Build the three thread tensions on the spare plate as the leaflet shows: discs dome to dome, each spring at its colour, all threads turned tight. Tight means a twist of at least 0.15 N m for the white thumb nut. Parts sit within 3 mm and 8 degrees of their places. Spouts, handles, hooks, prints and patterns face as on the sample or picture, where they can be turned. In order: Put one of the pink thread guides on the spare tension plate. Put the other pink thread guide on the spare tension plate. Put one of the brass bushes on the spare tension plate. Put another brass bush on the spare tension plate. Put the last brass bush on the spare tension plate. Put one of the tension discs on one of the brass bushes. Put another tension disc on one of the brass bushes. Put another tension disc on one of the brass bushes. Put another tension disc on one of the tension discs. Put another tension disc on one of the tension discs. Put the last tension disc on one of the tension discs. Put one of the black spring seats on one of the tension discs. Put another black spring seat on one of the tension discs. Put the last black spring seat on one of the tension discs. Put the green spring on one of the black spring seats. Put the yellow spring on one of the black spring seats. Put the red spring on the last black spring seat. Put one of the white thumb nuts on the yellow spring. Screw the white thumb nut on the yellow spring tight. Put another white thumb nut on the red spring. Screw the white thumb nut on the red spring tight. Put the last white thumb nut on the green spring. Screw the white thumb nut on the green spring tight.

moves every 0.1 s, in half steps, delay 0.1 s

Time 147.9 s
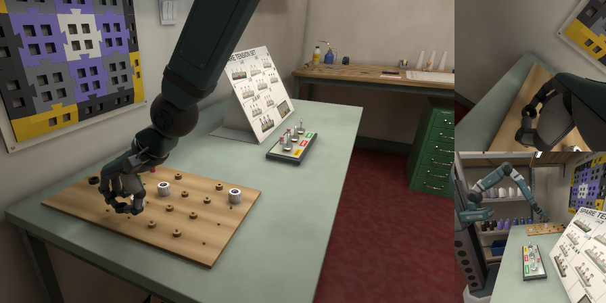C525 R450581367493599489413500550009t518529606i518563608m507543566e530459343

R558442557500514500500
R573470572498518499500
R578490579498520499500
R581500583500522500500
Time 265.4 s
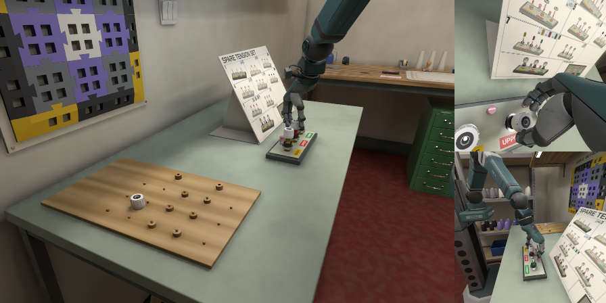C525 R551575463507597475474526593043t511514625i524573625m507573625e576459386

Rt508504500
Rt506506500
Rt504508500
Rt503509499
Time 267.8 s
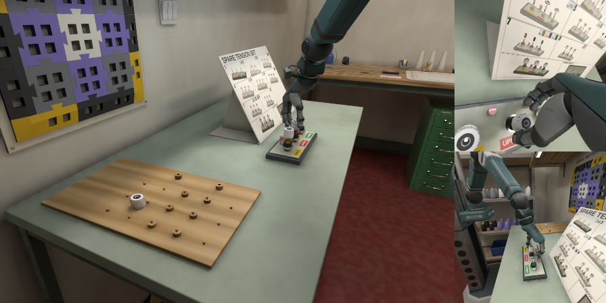C525 R549575463507597475473526593046t516512625i524573625m507573625e576460386

R478500516t504506500
R476500515500498500500t501508500
R471500507500496500500t499508500
R477500492500496500500t497507499
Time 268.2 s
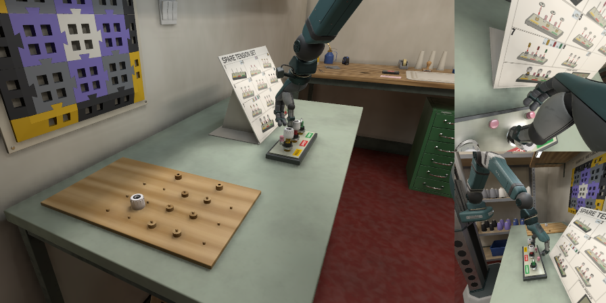C525 R544575466508597475470526592039t519518625i524573625m507573625e573462387

R495500475t496503499
R513500466
R526500471500502500500t498500500
R534496482500504500500
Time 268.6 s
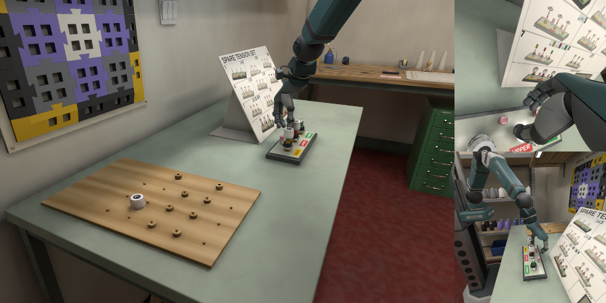C525 R546575460508597476470526592036t516521624i524573625m507573625e574459385

R540488496500508500500
R534488504
hold
hold
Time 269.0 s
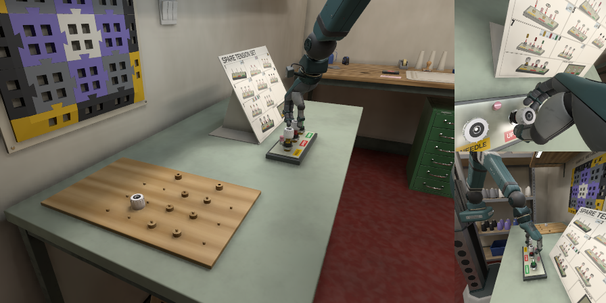C525 R552573460507597476474526593036t515521624i524573625m507573625e577456384

hold
hold
R518506505500504500500
R529512509500506500500
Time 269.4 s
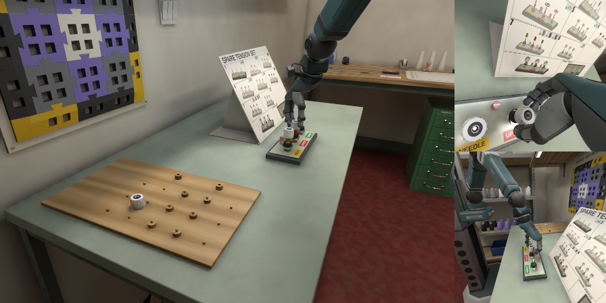C525 R553574460507597475474526593036t515521624i524573625m507573625e578457384

R517510520
R493504526
R475502514500496500500
R467500498500494500500
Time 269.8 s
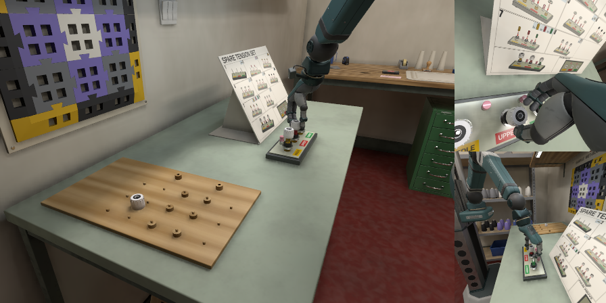C525 R553575464507597475475526593039t512518624i524573625m507573625e577459387

R461498493500494500500
R459498492500494500500t506506500
R478498482t508510500
R505500473t505511499
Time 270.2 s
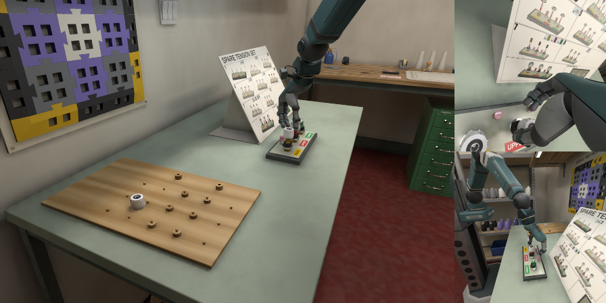C525 R547575461508597475471526592038t515520625i524573625m507573625e575459385

R541500486500506500500t501504499
R558498510500512500500t499499500
R537500528t498497500
R502500530
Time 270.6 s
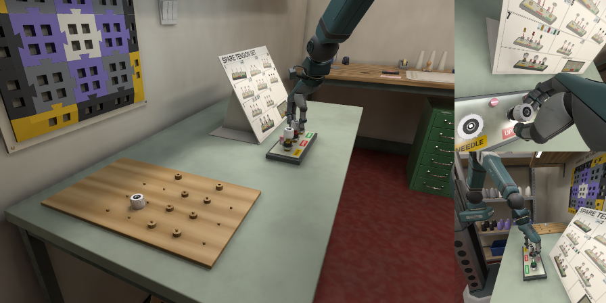C525 R555575462506597475476526594035t516522624i524573625m507573625e578458386

R476500515500496500500
R467500498500494500500
R461500493500492500500t503504500
R459498492502492501500t507507500
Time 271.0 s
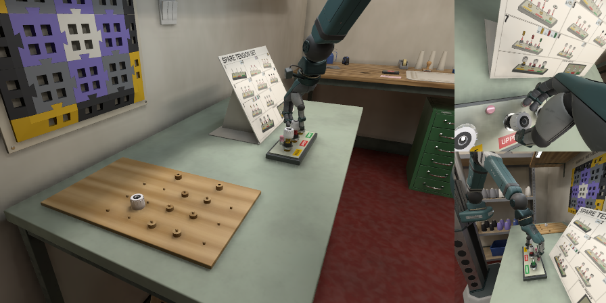C525 R550575463508596475473527593044t509514624i524573625m507573625e576460386

R478498482t508510500
R505500473500500500500t507512500
R540500487500508500500t502504500
R558498510500512500500t499499500
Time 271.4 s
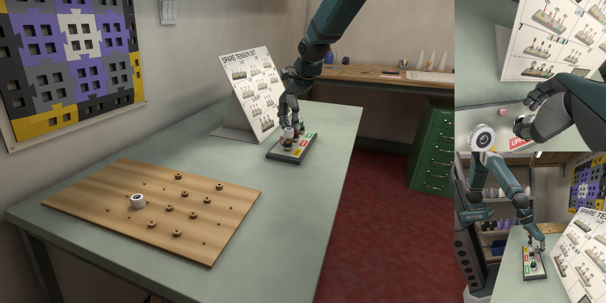C525 R550575459507597475473526593033t518524624i524573625m507573625e576457384

R538500527t497497500
R502502530
R478500516500496500500t499499500
R467498498500494500500
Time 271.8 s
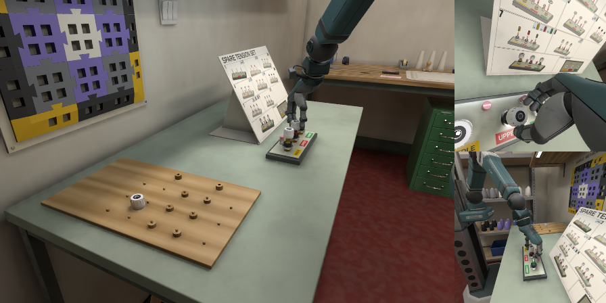C525 R553575464507597475475526593040t512518625i524573625m507573625e577460387

R461498493500492500500t504504500
R459500492500494500500t508506500
R478498482t510510500
R503498472t510513499
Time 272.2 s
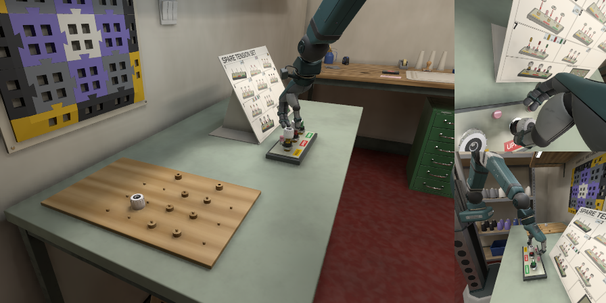C525 R547575462508597475471526592039t515519625i524573625m507573625e575459385

R539500486500506500500t503505499
R558500510500512500500t499499500
R537500528t497497500
R502500530
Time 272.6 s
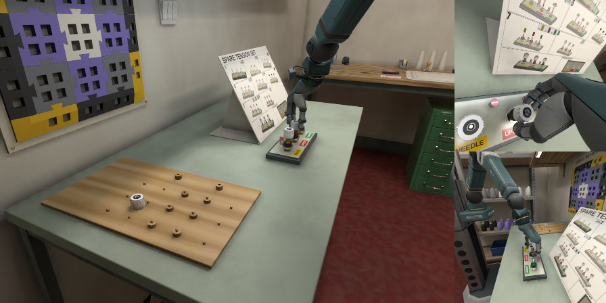C525 R555575462506597475476526594035t517523624i524573625m507573625e578458386

R478500516500496500500
R469500499500494500500
R461500493500492500500t503505500
R460498490500492500500t507507500
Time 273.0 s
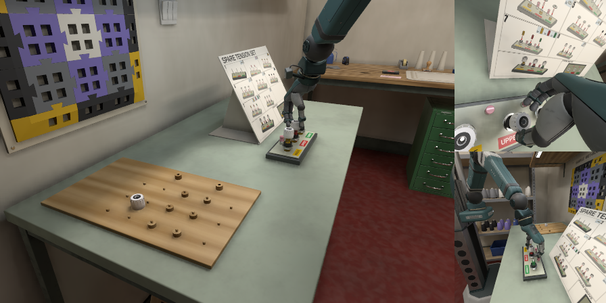C525 R551575463508596475473527593042t505515624i524573625m507573625e576460386

R474498480t512509501
R499498472502500501500t513513500
R524494483500504500500t505506499
R533486502500506500500t499500500
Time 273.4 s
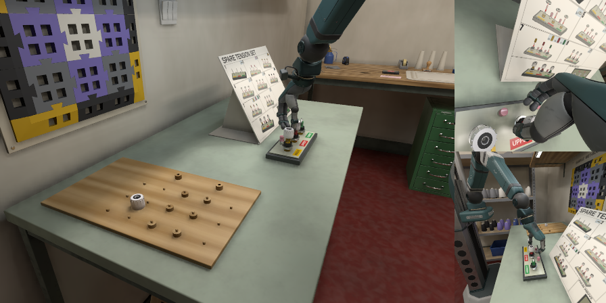C525 R549575459508597475472526592033t519524624i524573625m507573625e576457384

R523490508t497497500
R509496505500502500500
hold
Rt499499500
R500500500500498500500
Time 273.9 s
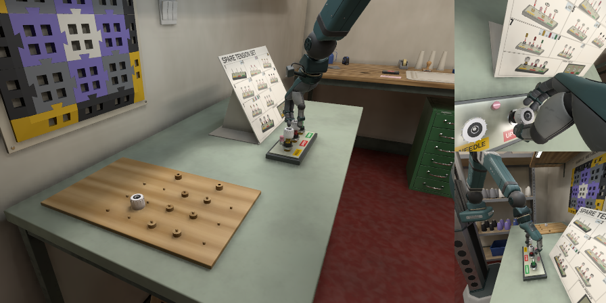C525 R552573460507597475474526593036t516522624i524573625m507573625e577457384

R498500499503486495500
R496500498503472490500
R496500498504466488500
R496500498505466487500
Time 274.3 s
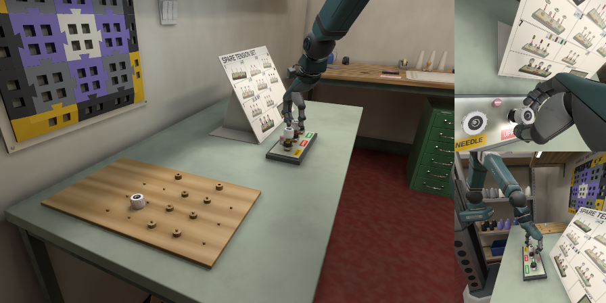C525 R552573460517596479461526588036t515521624i524573625m507573625e576457384

R496500498506466488500
R496500498508464489500
R497500496508464489500
R496500495508466489500
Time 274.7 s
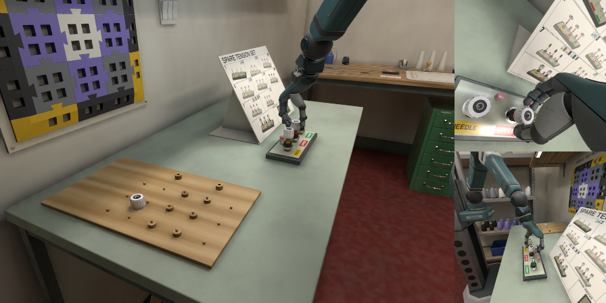C525 R552573460529595490442526577036t515521624i524573625m507573625e575456383

R496500495510466489500
R497500496511466488500
R498502495513468489500
R498500495513470489500
